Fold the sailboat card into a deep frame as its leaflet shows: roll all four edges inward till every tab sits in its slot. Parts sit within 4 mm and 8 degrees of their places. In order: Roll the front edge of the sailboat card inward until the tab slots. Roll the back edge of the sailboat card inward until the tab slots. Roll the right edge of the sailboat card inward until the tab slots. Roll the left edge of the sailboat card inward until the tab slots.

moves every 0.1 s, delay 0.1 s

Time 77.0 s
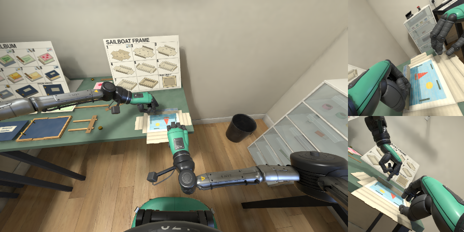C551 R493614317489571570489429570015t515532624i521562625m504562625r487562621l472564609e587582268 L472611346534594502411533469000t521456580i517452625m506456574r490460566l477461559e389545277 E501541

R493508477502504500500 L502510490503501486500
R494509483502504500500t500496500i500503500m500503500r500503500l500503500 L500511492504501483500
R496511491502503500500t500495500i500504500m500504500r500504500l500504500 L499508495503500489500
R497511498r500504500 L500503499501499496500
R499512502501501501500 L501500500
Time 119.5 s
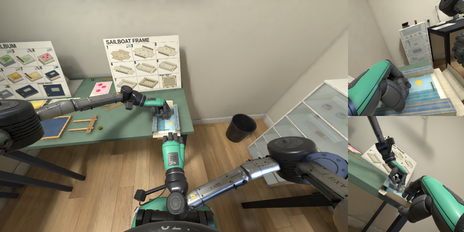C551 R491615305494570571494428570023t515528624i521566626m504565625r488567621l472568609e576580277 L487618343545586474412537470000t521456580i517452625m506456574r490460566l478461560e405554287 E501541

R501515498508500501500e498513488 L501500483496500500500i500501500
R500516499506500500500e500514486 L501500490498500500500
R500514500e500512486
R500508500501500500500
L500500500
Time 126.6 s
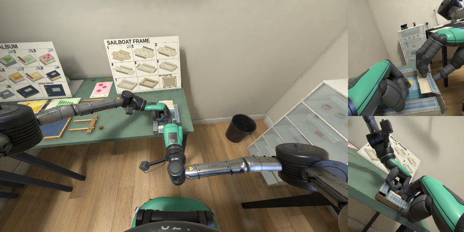C550 R490616325495575566493434575019t515526625i521559624m504560625r488558622l473559609e579581275 L488620340546584471413538470000t521456580i517451625m506456574r490460566l478461560e404556286 E501541

Li498493501
Rt501515496 Li498493501
Rt500509498i500502500m500501500 Li498492501
hold
hold
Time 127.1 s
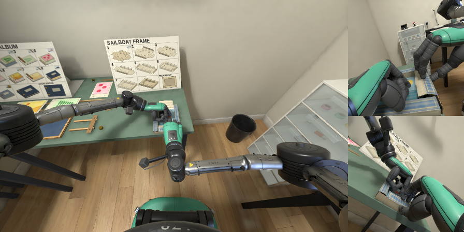C550 R490616326494578562493437578014t515530624i521557624m504559624r488558622l473559609e580581275 L488620340547584471413538470000t521456580i517450625m506456574r490460566l478461560e404556286 E501541

hold
Li498492501
Li498492501
Li498491501
R501501508500501500500
R502501509
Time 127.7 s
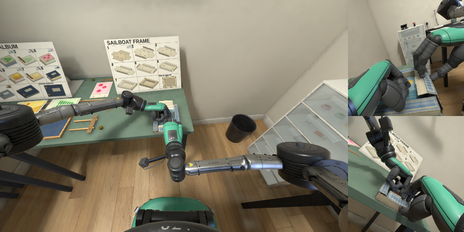C550 R490616326494578562493437578016t515529625i521560624m504560624r488558622l473559609e580581275 L488620340547584471413538470000t521456580i517450625m506456574r490460566l478461560e404556286 E501541

R502501509
R502501509
hold
Li498491501
hold
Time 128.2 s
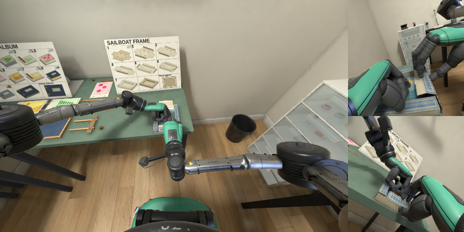C550 R490616326494578562494438578017t515528625i521560624m504560624r488558622l473559609e580581275 L488620340547584471413538470000t521456580i517450625m506456574r490460566l478461560e404556286 E501541

hold
R501502509
hold
R502502506499500499500 Li498491502
R503502502497501499500 L503519496
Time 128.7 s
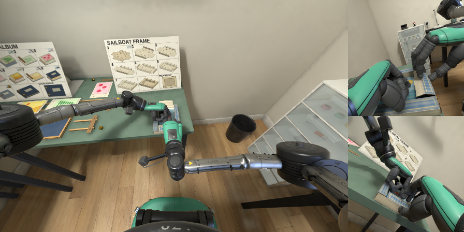C550 R490616327495578562494438578016t515528625i521560624m504560624r488558622l473559609e579581275 L488620340547584471413538470000t521456580i517450625m506456574r490460566l478461560e404556286 E501541

R502503500496501500500 L503519497i498490502
R502503499496501500500 L503518498
R502503499499500500500t499500500i500502501m500501501r500505500l500505500 L502517498
R501504500502500500500t499497501 L501516499
R500504501503500500500 L501511499
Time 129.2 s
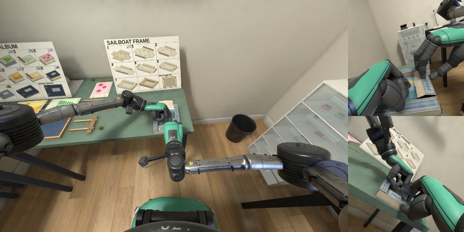C550 R491617325496581559494441580012t515534624i521561625m504562625r488560622l473562609e580581274 L488620339546584470412538470000t521456580i517450625m506456574r490460566l478461560e404556286 E501541

R500503501503500501500 L500505499
R501502501502500501500 L500500499
R501501500502500500500 L500496500499500501500
R500501499 L501495500496501502500i498493501
R500501499501500500500 L500497499493501504500i500503499
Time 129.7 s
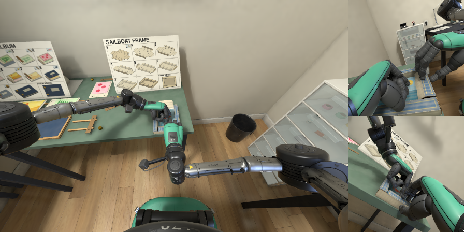C551 R491617324495578563494437578015t515531624i521561625m504562625r488562622l473564609e579582273 L488619338544584469412536470000t521456580i516445627m506456574r490460566l478461560e403555285 E501541

R500501500501500500500 L500500497491502504500i501507498
R500501500501500500500 L500501497492502503500
L500502494495501502500
R500501500 L500502492
L501501491
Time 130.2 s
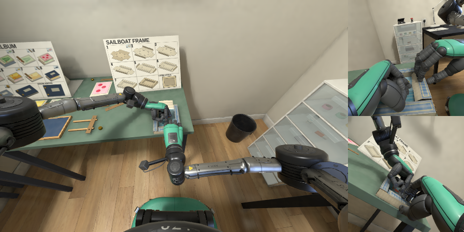C551 R491618324495577564494436577015t515531624i521561625m504562625r488562622l473564609e579582272 L488619336539582457409527468000t521456580i517453624m506456574r490460566l478461560e406553288 E501541

R500501501 L501500491
Rt500501500 L501501493
R500502502 L501501494
Rt501502500 L501500494i500497501
R500502502m500499500 L501499494
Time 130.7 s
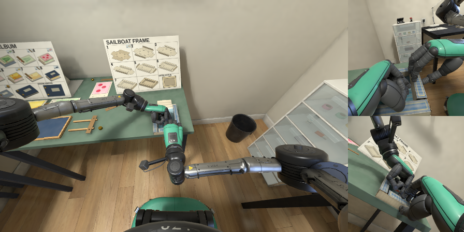C551 R491618324495577564494436577016t514531625i521561625m504562625r488562622l473564609e579582273 L488620332539582458409527468000t521456580i517453624m506456574r490460566l478461560e403553286 E501541

R500502502t501502499 L500500496
L501500495
R500502502t501503499 L501500495
L501501495i499499500
R500502502 L501500495
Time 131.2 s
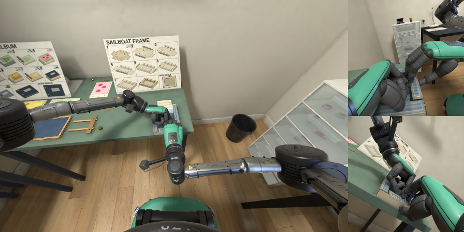C551 R491618325495577564494436577016t514531624i521561625m504562625r488562622l473564609e579582273 L488619331539582458409527468000t521456580i517451625m506456574r490460566l478461560e402552286 E501541

R500502503t502503500 L501500494
L502501493499501500500i500498501
Rt502504500i500501501 L502501493
R500503504
R500504504t503505500i500502501 Li500500499
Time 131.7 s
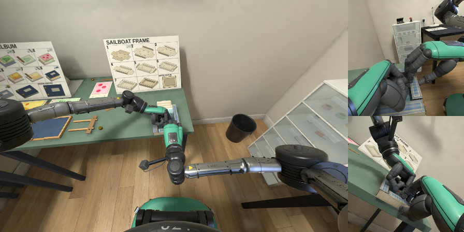C551 R491618325495577563494436577016t514530625i521560625m504561625r488562622l473564609e579582273 L488619330539582458409527468000t521456580i517450625m506456574r490460566l478461560e401552285 E501541

Re498498503
Rt503506499i501503500 L503501495
hold
hold
Rt504506499
R500500500500500500500i500502501 L500500500500500500500
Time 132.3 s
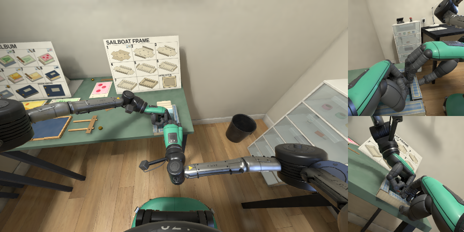C551 R491618324495577563494436577016t514531625i521562625m504562625r488562622l473564609e579582273 L488619330539582458409527468000t521456580i517451625m506456574r490460566l478461560e401552285 E501541

hold
Rm500499499
Ri500499500
hold
Rt501504499 Li499497501
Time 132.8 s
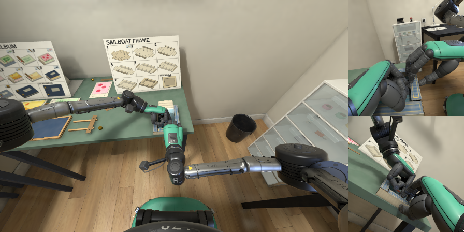C551 R491618324495577563494437577015t517532625i521563626m504563625r488562622l473564609e579582273 L488619331539582458409527467000t521456580i517453624m506456574r490460566l478461560e401552285 E501541

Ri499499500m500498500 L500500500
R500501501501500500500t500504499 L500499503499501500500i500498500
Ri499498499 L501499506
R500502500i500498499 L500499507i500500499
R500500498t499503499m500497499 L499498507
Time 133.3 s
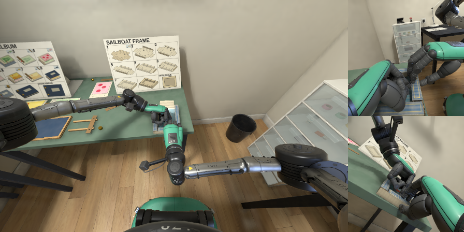C551 R491619324495577564494436576014t517533624i520562626m504563626r488562622l473564609e579582273 L488619332539582457409526468000t521456580i518453624m506456574r490460566l478461560e403552286 E501541

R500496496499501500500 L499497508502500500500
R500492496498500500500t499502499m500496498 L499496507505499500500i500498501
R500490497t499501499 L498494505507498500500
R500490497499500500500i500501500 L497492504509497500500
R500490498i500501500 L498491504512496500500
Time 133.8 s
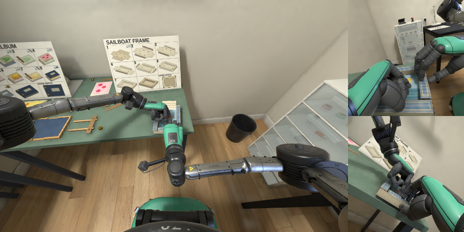C551 R491616323495578562494437578014t516533624i521561625m504562625r488562622l473564609e579582273 L487617336539585464410529468000t521456580i518452625m506456574r490460566l478461560e402552286 E501541

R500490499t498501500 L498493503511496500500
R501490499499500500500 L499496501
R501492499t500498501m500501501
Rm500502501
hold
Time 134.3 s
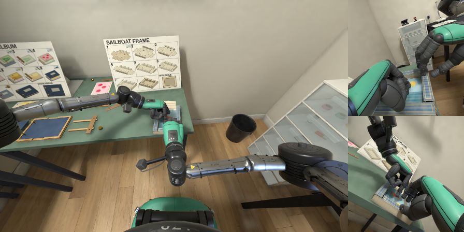C551 R491611322495579561494438579013t515533624i521562625m504560625r488562622l473564609e580581273 L486615338541588476411532468000t521456580i518452625m506456574r490460566l478461560e397549283 E501541

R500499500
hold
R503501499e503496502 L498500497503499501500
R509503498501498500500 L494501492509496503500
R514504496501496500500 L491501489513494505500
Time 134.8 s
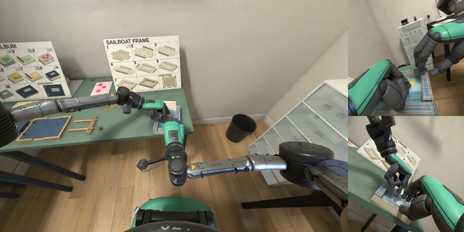C551 R492611322495579562494438578015t515532624i521562625m504561625r488562622l473564609e580580274 L486615337540589480411532468000t521456580i518452625m506456574r490460566l478461560e397549283 E501541

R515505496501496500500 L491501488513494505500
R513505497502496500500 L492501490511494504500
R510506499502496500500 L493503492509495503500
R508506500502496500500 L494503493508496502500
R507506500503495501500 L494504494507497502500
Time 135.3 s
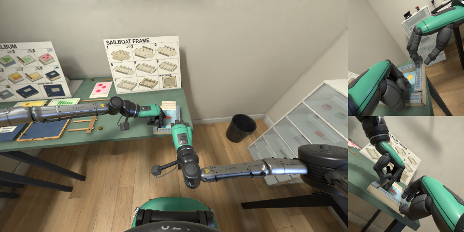C551 R498614321490577563488436576015t515532624i521562625m504561625r488562622l473564609e590577270 L481617332534594503412532465000t521456580i518452625m506456574r490460566l478461560e387544275 E501541

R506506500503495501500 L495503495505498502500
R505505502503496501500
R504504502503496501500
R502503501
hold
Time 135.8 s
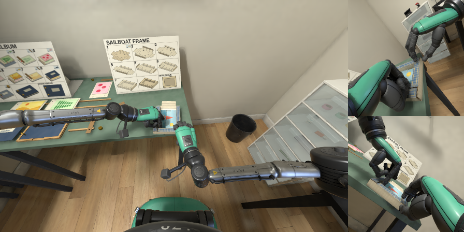C551 R501617321484573566483432571015t515532624i521562625m504561625r488562622l473564609e595575268 L479618331531594509412533465000t521456580i518452625m506456574r490460566l478461560e385542273 E501541

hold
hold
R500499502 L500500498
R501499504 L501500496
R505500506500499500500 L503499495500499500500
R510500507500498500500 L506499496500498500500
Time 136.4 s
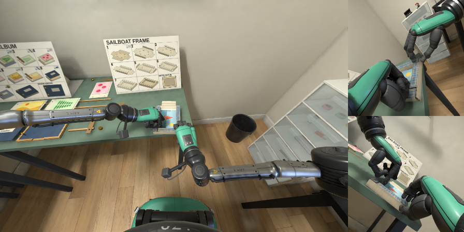C551 R501617322484573566483432571015t515532624i521562625m504561625r488562622l473564609e595574267 L480618330531594509412533464000t521456580i518452625m506456574r490460566l478461560e385542273 E501541

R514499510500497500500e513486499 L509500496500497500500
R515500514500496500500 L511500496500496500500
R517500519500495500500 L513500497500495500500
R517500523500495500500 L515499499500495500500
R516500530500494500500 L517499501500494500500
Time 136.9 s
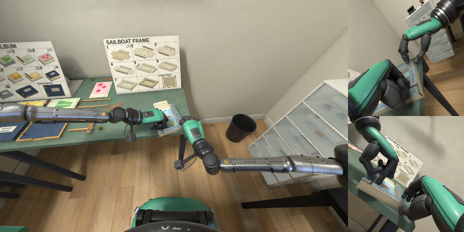C551 R509617330479573565478432570015t515532624i521562625m504561625r488562622l473564609e602568266 L485618328531594511415533458000t521456580i517452625m506456574r490460566l478461560e388537277 E501541

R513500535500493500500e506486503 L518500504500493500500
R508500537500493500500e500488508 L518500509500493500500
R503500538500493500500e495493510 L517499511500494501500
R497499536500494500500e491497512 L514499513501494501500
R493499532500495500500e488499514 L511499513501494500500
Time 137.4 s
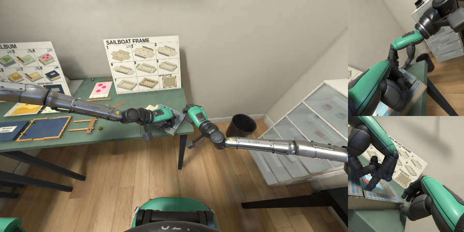C551 R513617349471573562469432566015t515532624i521562625m504561625r488562622l473564609e603562268 L495618332529595514421532449000t521456580i517452625m506456574r490460566l478461560e401527287 E501541

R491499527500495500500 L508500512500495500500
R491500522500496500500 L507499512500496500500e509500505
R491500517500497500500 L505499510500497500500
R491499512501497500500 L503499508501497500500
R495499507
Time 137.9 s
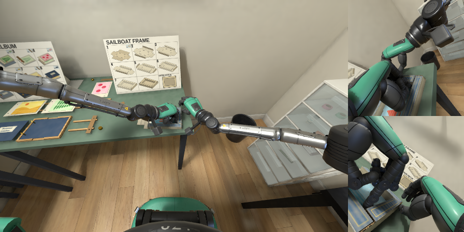C551 R508617362467573560464432564015t515532624i521562625m504561625r488562622l473564609e597562275 L499618339528595517425532442000t521456580i517452625m506456574r490460566l478461560e408525291 E501541

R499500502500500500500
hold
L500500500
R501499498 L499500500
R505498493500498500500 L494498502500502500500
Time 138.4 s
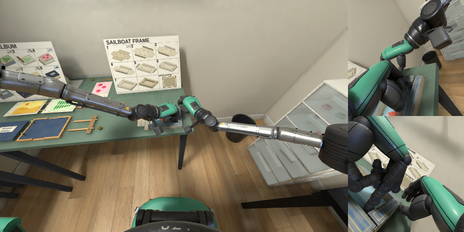C551 R507617363466573559464432563015t515532624i521562625m504561625r488562622l473564609e596563276 L499618339528594518426533442000t521456580i517452625m506456574r490460566l478461560e409525292 E501541

R509496486500496500500 L489496504500505501500
R508494479500498500500 L484495507500506501500
R503493475500501500500e512493491 L481494509501506500500
R498494470500503500500e510494493 L476492514501507500500
R496494466500505500500e509497492 L473492519501507501500
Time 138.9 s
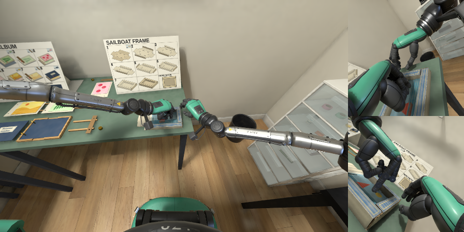C551 R510614353465573559463432563015t515532624i521562625m504561625r488562622l473564609e601561271 L491615343528594516420533449000t521456580i517452625m506456574r490460566l478461560e401529288 E501541

R495495464500506500500e506502492 L470493524501507501500
R494494464500506500500e504504493 L471494527501507500500
R493496466500506500500e500507496 L472497529500507500500
R492498471500507500500e496509498 L475499529500507500500
R487501477500507500500e489513503 L481500526500506500500
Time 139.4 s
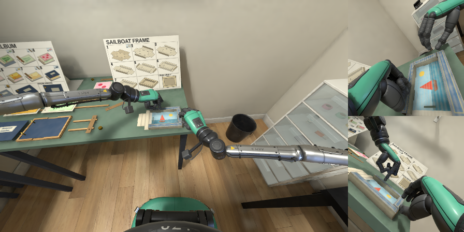C551 R507612335472573563470431566015t515532624i521562625m504561625r488562622l473564609e605561267 L476612357529595514414532461000t521456580i517452625m506456574r490460566l478461560e393542281 E501541

R483504483500507500500e483517508 L486502521500504500500
R483507491500505500500 L492505512500502500500
R487508499500504500500 L496507506500501500500
R491508502 L499510502
R494508501500502500500 L500513500
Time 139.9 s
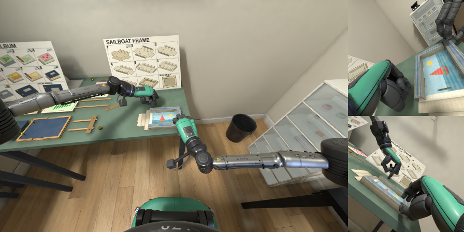C551 R500615329479573565477431569015t515532624i521562625m504561625r488562622l473564609e597569270 L470614365530595512412533466000t521456580i517452625m506456574r490460566l478461560e398548284 E501541

R496504501 L500509500
L500503500
R500500500
hold
hold
R500500502 L500499498
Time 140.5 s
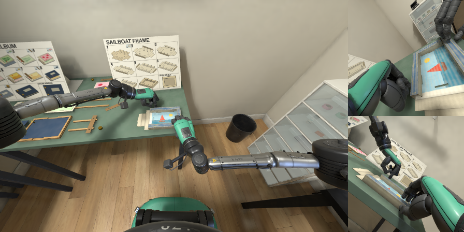C551 R499617330479573565478431569015t515532624i521562625m504561625r488562622l473564609e595571271 L470618365530595512412533466000t521456580i517452625m506456574r490460566l478461560e399550284 E501541

R501499504500499500500 L499499495
R505499506500498500500 L496500492500499500500
R509500507500497500500 L492500490500497500500
R512500511500496500500 L489499486500496500500
R514499515500496500500 L487499482500496500500
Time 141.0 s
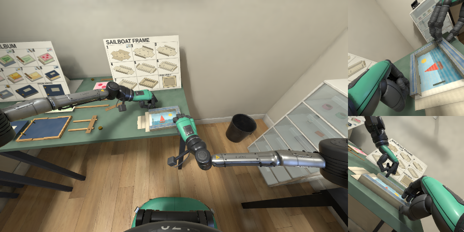C551 R501617332477573565475432569015t515532624i521562625m504561625r488562622l473564609e597569270 L468618361530595513413532463000t521456580i517452625m506456574r490460566l478461560e395549282 E501541

R514499520500495500500e510486499 L487500476500495500500
R513500524500494500500e508485501 L488500470500494500500
R510500529500493500500e504488503 L492500466500493499500
R506500532500492500500e500492506 L497500464500493499500
R501500532500493500500 L502500464499493500500
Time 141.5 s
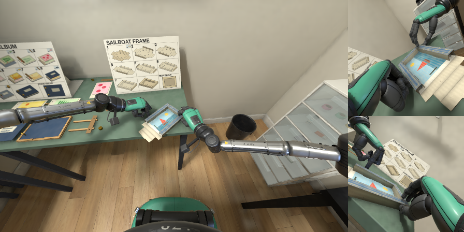C551 R507617346470573562468431565015t515532624i521562625m504561625r488562622l473564609e601563270 L462618347528594517418533454000t521456580i517452625m506456574r490460566l478461560e383545271 E501541

R496500529500494500500 L506499467499493500500
R492499524500494500500 L509498472500495500500
R491499519500495500500 L511499477500496500500
R491500514500496500500 L510500483500496500500
R493500511500497500500 L508500487500497500500
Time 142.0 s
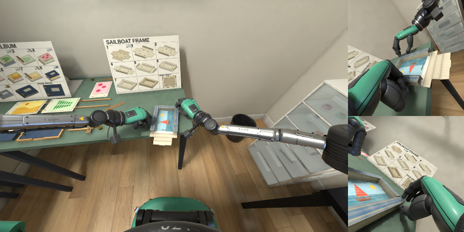C551 R504617359464573558461432562015t515532624i521562625m504561625r488562622l473564609e597562275 L466618331527594519423533445000t521456580i517452625m506456574r490460566l478461560e379534266 E501541

R496500506
R498499501 L501500498
hold
hold
R505496495500499500500e506494498 L498492501499501500500
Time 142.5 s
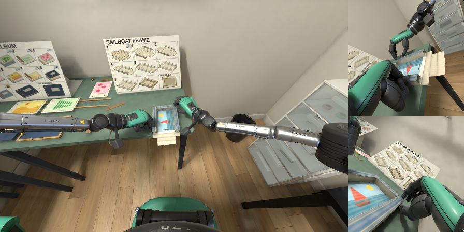C551 R502616361463573557460432561015t515532624i521562625m504561625r488562622l473564609e595563276 L467618329526594520424533444000t521456580i517452625m506456574r490460566l478461560e381529268 E501541

R509493489e512492494 L496486502499502500500
R510493482e515493490 L497486502499504499500
R509495475500502500500e515495488 L499490503498505499500
R508495467501506501500e515497486 L505495509496507498500
R506496461501508501500e513501485 L512498517494510497500
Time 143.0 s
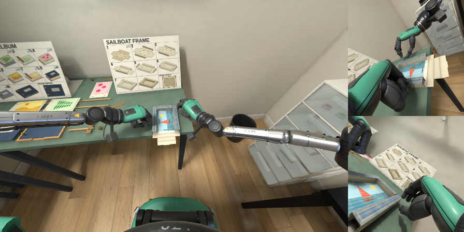C551 R507614352463573558461432561015t515532624i521562625m504561625r488562622l473564609e600560273 L467612330528595516421532448000t521456580i517452625m506456574r490460566l478461560e379530265 E501541

R503497456501510501500e510505485 L520500525491513496500
R500498453501511501500e506509487 L527499531489515495500
R497499453501511501500e500514491 L529500530489514494500
R493500454501511500500e493520494 L526500525490512495500
R485502452502512500500e482529499 L520502518492509496500
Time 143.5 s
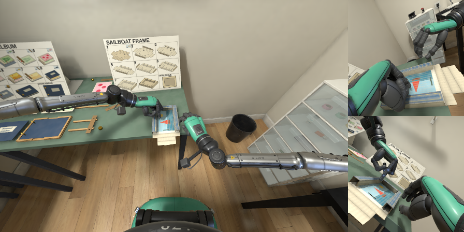C551 R507613328474571565474430566015t515532624i521562625m504561625r488562622l473564609e605563265 L479612343538592490413532463000t521456580i517452625m506456574r490460566l478461560e390543278 E501541

R478505451502513501500e471538501 L515504512494507496500
R474510457502512501500e462542501 L510509508495505495500
R474511467503511500500t500497500i500503500m500503500r500503500l500503500e459539500 L507510505497503494500
R478512482502509500500t500495500i500504500m500505500r500504500l500505500 L504507502498501496500
R483512493501507500500r500504500 L501502501
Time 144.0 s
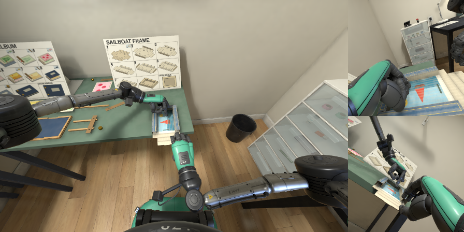C551 R496617307488568572489427567018t515531624i521564625m504563625r488564622l473566610e590582265 L486616348544587477412536469000t521456580i517452625m506456574r490460566l478461560e405552287 E501541

R487513500501505500500
R489513501501504500500
R494508501
R498502500
hold
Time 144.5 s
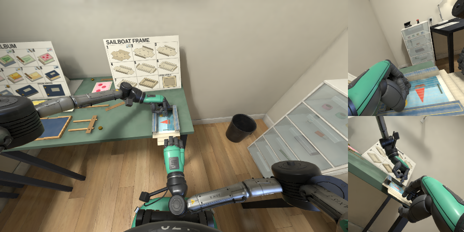C551 R491623307493567574494425566024t515527624i521566625m504566625r488567622l473569609e579589264 L486616348544586477412537469000t521456580i517452625m506456574r490460566l478461560e405552288 E501541

hold
R498500508 L500505500
R497501516500501500500 L500510501500501500500
R497501516 L501511501
R498501511t500503500i500498500m500497500r500497500l500497500 L501509500
R499500504t500505500i500496500m500495500r500495500l500495500e498498504 L501506500
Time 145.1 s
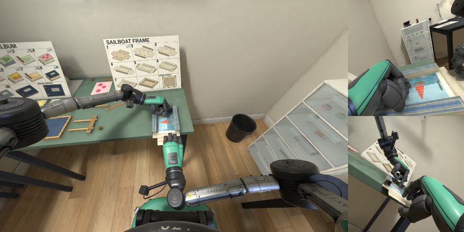C551 R490623311494567574494426567024t515527624i521566625m504566625r488567622l473569609e578589265 L486619348544586476412537470000t521456580i517452625m506456574r490460566l478461560e407554288 E501541

R500499499501500501500t500505500i500496500r500495500l500495500e499498503 L500506500501500500500
Rt500505500i500496500m500495500r500495500l500494500 L499507500
R500500498501500500500t500504500i500496500m500495500r500495500l500494500 L499508499i499499500
R500500498t500505500i500496500m500495500r500495500l500494500
R501500498t500499500i500496500m500495500r500494500l500494500
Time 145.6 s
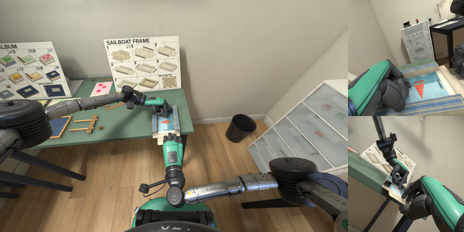C550 R490623312493566575495425565011t515533625i521560625m504559625r488560622l472561610e577589267 L487620349545586477412538470000t521456580i518453624m506456574r490460566l478461560e408556289 E501541

Ri500495500m500495500r500494500l500494500 L499508500i499498501
R500499500i500495500m500499500r500494500
R500498500501500500500i500495500
R500497500502500500500t500503499i500499500m500498499r500497500l500497500
R500495501503500500500t501514496i500495498m500495498
